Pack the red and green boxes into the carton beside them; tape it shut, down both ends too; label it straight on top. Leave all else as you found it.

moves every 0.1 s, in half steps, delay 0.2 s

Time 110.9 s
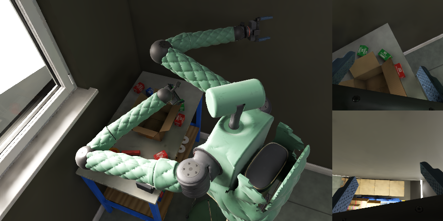C551 R635727587598500519495404527110e478701512 L493792524534566568553546429110e380775408

R502486496e497482496 Le499490493
Re498492495 L502496496
hold
hold
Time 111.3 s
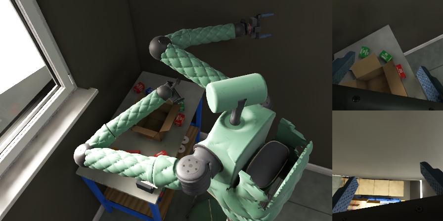C551 R635724587598500519495404527110e477698513 L493789524534566568553546429110e380772408

R504496497
L504496497500500500466
L499508488496500503500
L492528476491500504500
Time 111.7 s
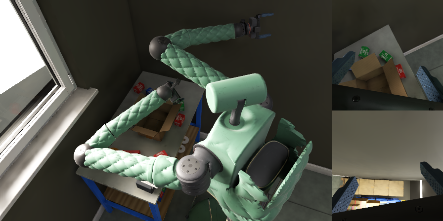C551 R635724587598500519495404527110e477698513 L493789524534566568553546429102e380772408

L484554458484498510500
L476578442477496513500
R509484491503500495500 L473590431474496516500
R520464483507502486500e488546514 L470598423471496516500
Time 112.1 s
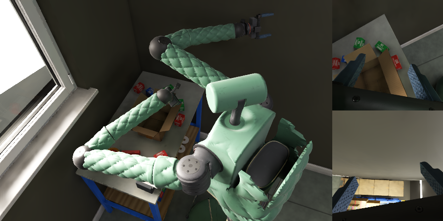C551 R635724587598500519495404527110e477698513 L489801516528575560551541425076e379772403

R523446478512502477500 L473588431474498516500
R518432475513502471500 L477576440476498515500e495500479
R512428473515502467500 L479570446477498513500
R499428472518500466500 L482562452478498511500
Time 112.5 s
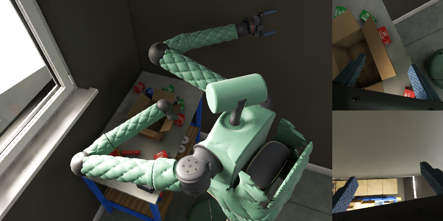C551 R638713583597484517481404520110e474718519 L483821501518588545548532418076e377774397

R481430476519496465500 L484558458481498510500
R472430476519494465500 L484556458483498511500
R464438479519492467500 L483556459483498511500
R452448484519490467500 L485560465483498511500
